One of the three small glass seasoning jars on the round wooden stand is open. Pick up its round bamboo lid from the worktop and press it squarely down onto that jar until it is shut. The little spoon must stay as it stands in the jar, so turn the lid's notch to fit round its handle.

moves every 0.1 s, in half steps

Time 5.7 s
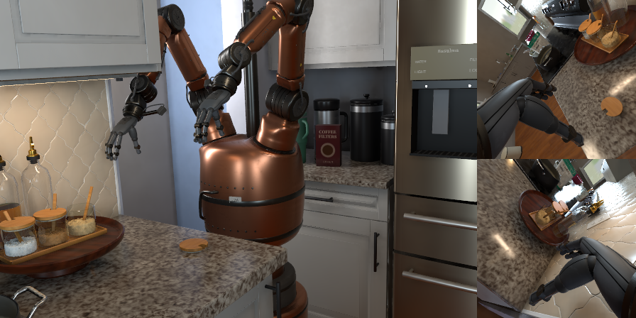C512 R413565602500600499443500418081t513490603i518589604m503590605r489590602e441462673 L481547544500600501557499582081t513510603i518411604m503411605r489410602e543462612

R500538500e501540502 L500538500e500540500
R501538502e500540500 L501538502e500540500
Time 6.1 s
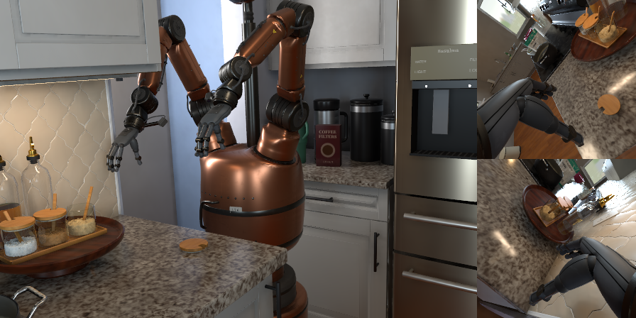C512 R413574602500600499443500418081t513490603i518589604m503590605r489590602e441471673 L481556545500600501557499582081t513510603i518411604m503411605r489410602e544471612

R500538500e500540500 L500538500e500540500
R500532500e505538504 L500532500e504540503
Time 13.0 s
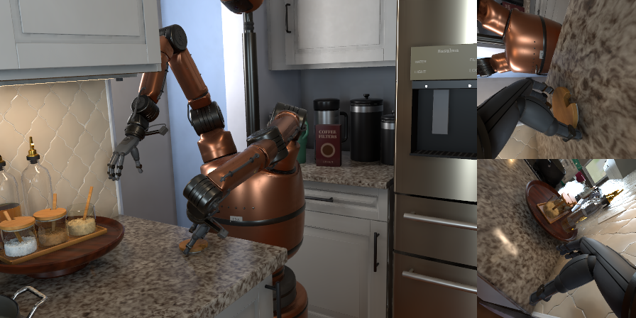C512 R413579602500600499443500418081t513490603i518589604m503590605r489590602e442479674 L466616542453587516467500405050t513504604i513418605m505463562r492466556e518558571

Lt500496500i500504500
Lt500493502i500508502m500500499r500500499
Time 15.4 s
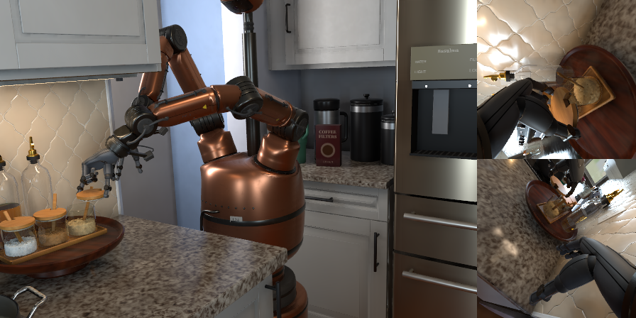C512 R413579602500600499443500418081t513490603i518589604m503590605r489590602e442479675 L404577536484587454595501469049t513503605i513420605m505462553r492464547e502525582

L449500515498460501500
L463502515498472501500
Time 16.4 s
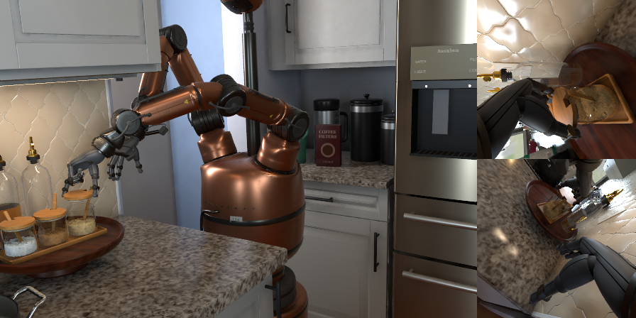C512 R413579602500600499443500418081t513490603i518589604m503590605r489590602e442479675 L396578539492587451599501485049t513503605i513421605m505462553r492464547e491523591

L496516497500502500500
L497516499500502500500
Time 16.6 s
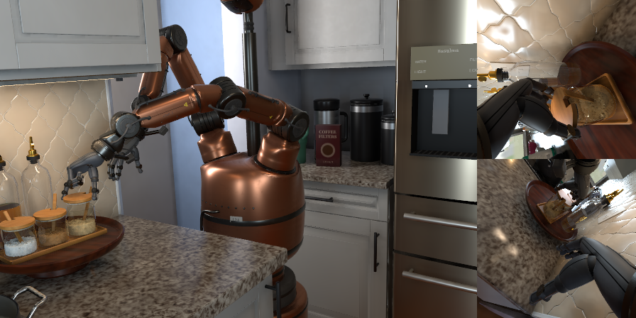C512 R413579602500600499443500418081t513490603i518589604m503590605r489590602e442479675 L396580538492587451599501485049t513503605i513421605m505462553r492464547e490525591

L500514500500502500500
L501510502
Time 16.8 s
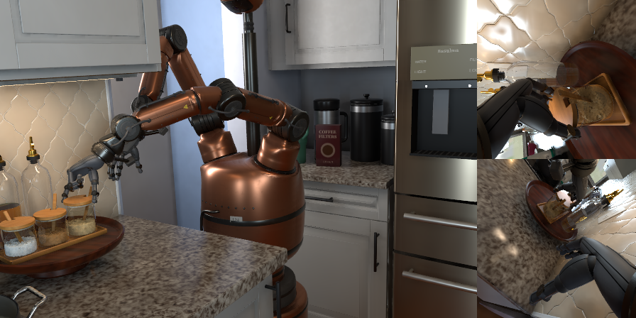C512 R413579602500600499443500418081t513490603i518589604m503590605r489590602e442479675 L396581538492587451599501484049t513503605i513421605m505462553r492464547e490526591

L501506502
hold
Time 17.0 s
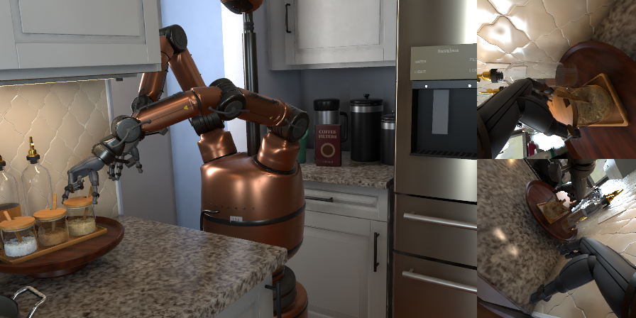C512 R413579602500600499443500418081t513490603i518589604m503590605r489590602e442479675 L396582539492587451599501484049t513503605i513421605m505462553r492464547e490526590

hold
hold
L500502500
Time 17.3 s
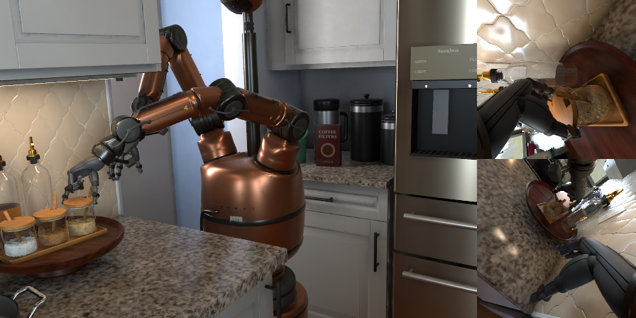C512 R413579602500600499443500418081t513490603i518589604m503590605r489590602e442479675 L396582539492587451599501484049t513503605i513421605m505462553r492464547e490526590

L498506501500502500500
L498508501
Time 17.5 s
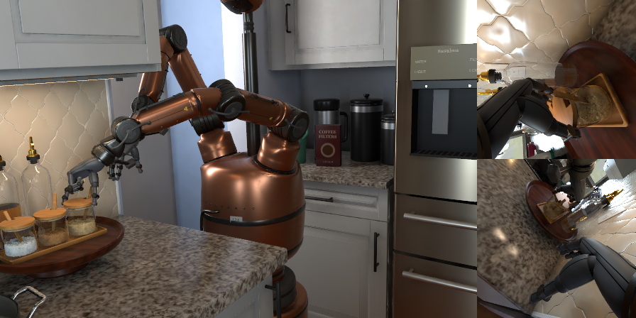C512 R413579602500600499443500418081t513490603i518589604m503590605r489590602e442479675 L396583539491587451599501483049t513503605i513421605m505462553r492464547e490527590

L501506502
L501506502
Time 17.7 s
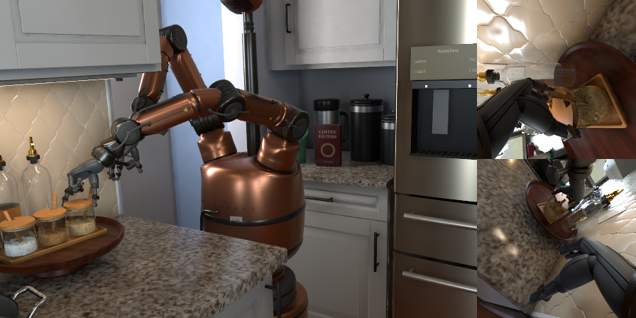C512 R413579602500600499443500418081t513490603i518589604m503590605r489590602e442479675 L396584539491587451599501483049t513503605i513421605m505462553r492464547e490527590

hold
L500502500
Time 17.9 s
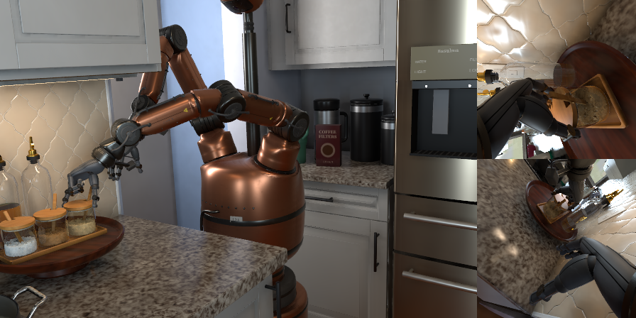C512 R413579602500600499443500418081t513490603i518589604m503590605r489590602e442479675 L396585539491587451599501483049t512503605i513421605m505462553r492464547e490527590

hold
hold
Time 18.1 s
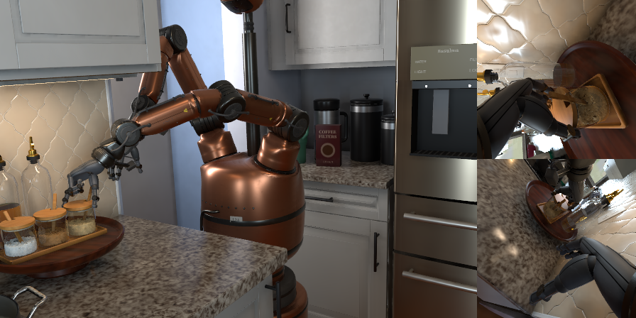C512 R413579602500600499443500418081t513490603i518589604m503590605r489590602e442479675 L396585539491587451599501483049t512503605i513421605m505462553r492464547e490527590

hold
Lt500489501i501511501
Lt499500500i500501500
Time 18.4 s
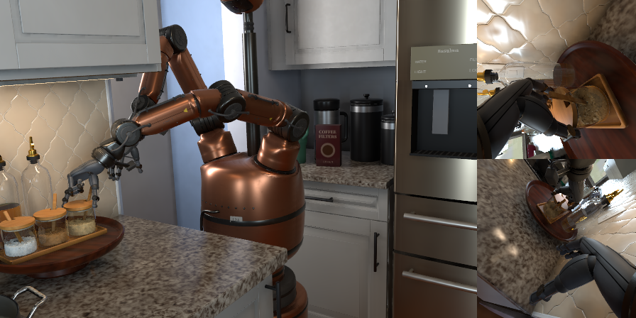C512 R413579602500600499443500418081t513490603i518589604m503590605r489590602e442479675 L396585539491587451599501483049t512503604i513420605m505462553r492464547e490527590

Lt500502500i500498500
Lt500504500i499496500
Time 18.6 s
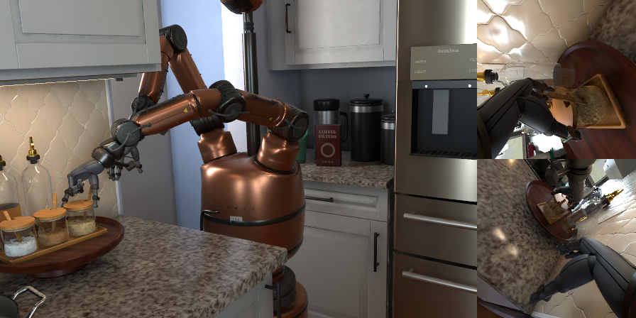C512 R413579602500600499443500418081t513490603i518589604m503590605r489590602e442479675 L396585539491587451599501483051t512505604i513419605m505462553r492464547e490527590

Lt501505499i500494499m500501502r500501502
Li500495499m500501506r500502505
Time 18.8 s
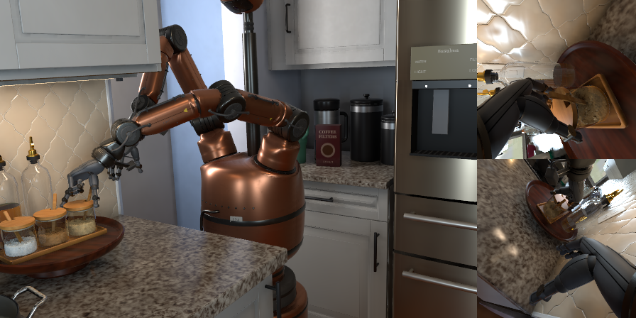C512 R413579602500600499443500418081t513490603i518589604m503590605r489590602e442479675 L396585539491587451599501483056t512508604i512415605m505463554r492464548e490527590

Lt500502499m500502506r500502506
Lm500501506r500501505
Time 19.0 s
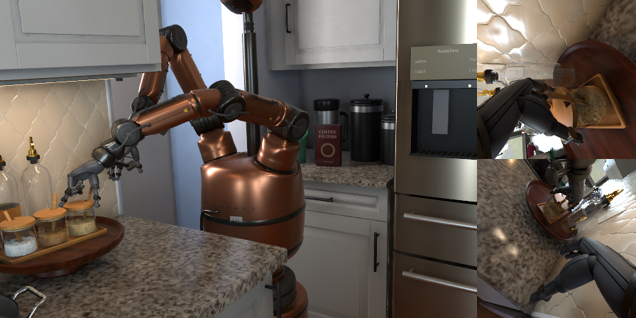C512 R413579602500600499443500418081t513490603i518589604m503590605r489590602e442479675 L396585539491587451599501483058t513509603i513412604m505464558r492466552e490527590

Lm500500504r500500504
Lm500499503
Lr500500502
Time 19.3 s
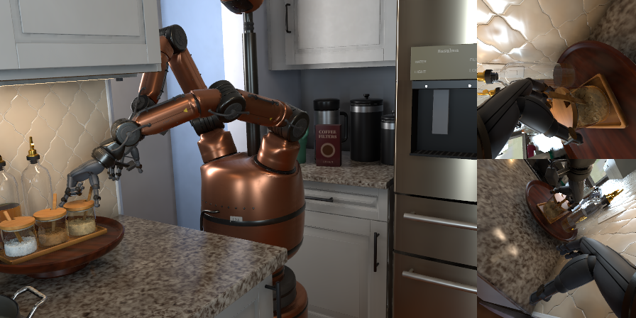C512 R413579602500600499443500418081t513490603i518589604m503590605r489590602e442479675 L396585539491587451599501483058t512509603i513412604m505464561r492466555e490527590

hold
Lm500500501
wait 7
L500494500
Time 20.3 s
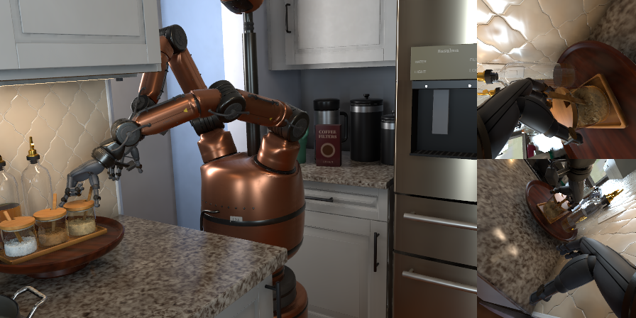C512 R413579602500600499443500418081t513490603i518589604m503590605r489590602e442479675 L396585539491587451599501483059t512509603i513412604m505463562r492466555e490527590

L503484501
L503480501
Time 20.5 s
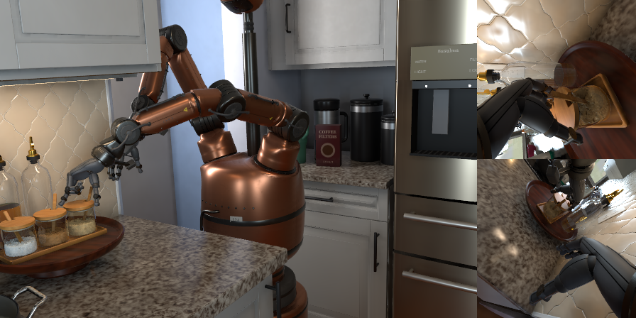C512 R413579602500600499443500418081t513490603i518589604m503590605r489590602e442479675 L396584539491587451599501483059t512509603i513412604m505463562r492466555e490527590

L503482501
L501486502
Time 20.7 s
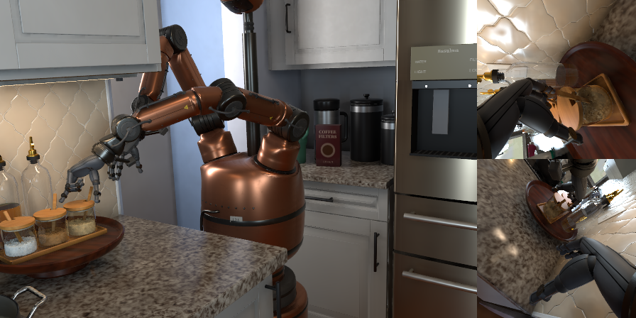C512 R413579602500600499443500418081t513490603i518589604m503590605r489590602e442479675 L396581539491587451599501483059t512509603i513412604m505463562r492466555e491526590

L501492502
hold
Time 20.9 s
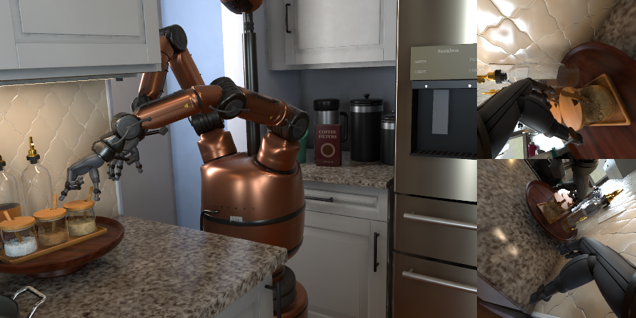C512 R413579602500600499443500418081t513490603i518589604m503590605r489590602e442479675 L396580539491587451599501483059t512509603i513412604m505463562r492466555e491525590

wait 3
L500500500t500494501i500506501
Lt500483501i500515501
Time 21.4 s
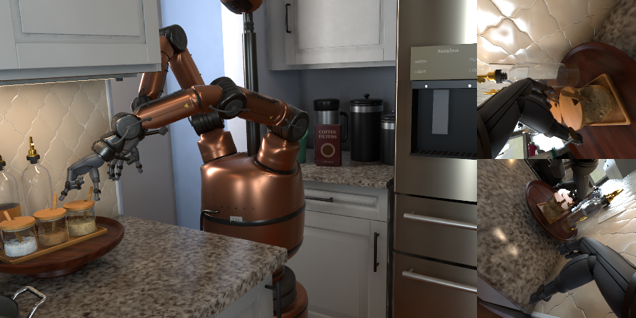C512 R413579602500600499443500418081t513490603i518589604m503590605r489590602e442479675 L396580539491587451599501483057t512508603i513414605m505463562r492466555e491525590

Li500514501
Lt500486500i500512500
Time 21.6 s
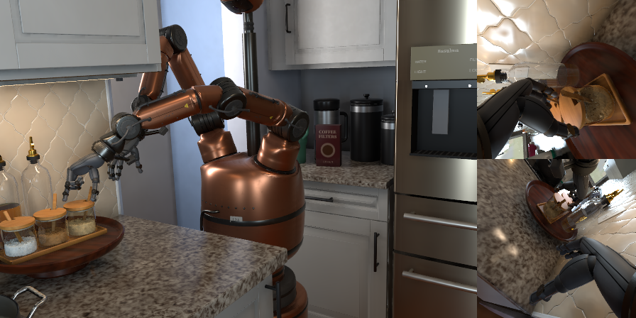C512 R413579602500600499443500418081t513490603i518589604m503590605r489590602e442479675 L396581539491587451599501483040t512497604i513425605m505463562r492466555e491525590

Lt500496500i500503500
Lt501489500i501511500m500500498r500500499
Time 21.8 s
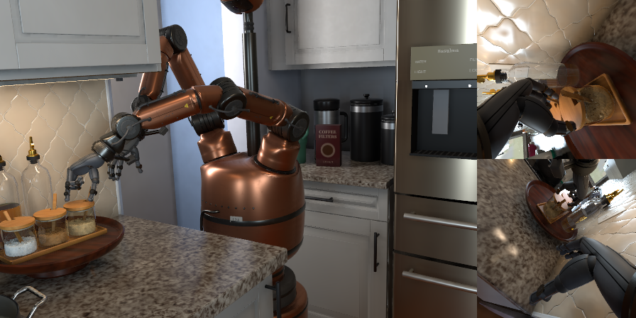C512 R413579602500600499443500418081t513490603i518589604m503590605r489590602e442479675 L396581539491587451599501483033t512491604i513429605m505463562r492466555e491525590

L500502500t500497500i500501500m499500500r500501500
L500508500t501491500i501507500m500500499r500500499
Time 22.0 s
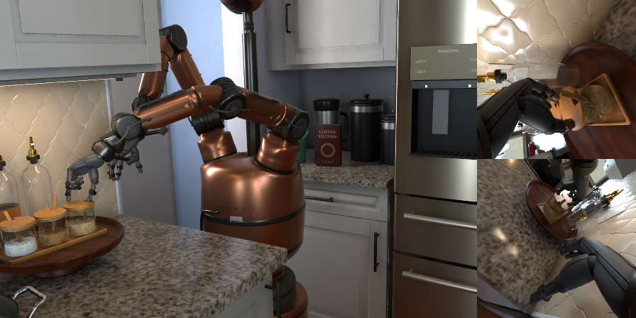C512 R413579602500600499443500418081t513490603i518589604m503590605r489590602e442479675 L396581539491587451599501483026t513487604i513434606m505463561r492466555e491525590

L500512500t500503500i500498500m500500501r500500501
L502514499
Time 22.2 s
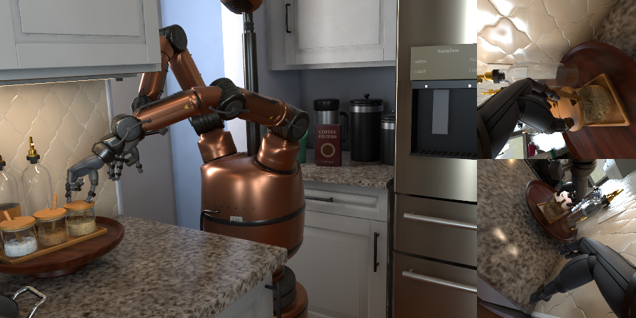C512 R413579602500600499443500418081t513490603i518589604m503590605r489590602e442479675 L396582539491587451599501483025t512486604i513434606m505463562r492466555e491526590

L503516501t500505500i499497500
L502518499t501505500
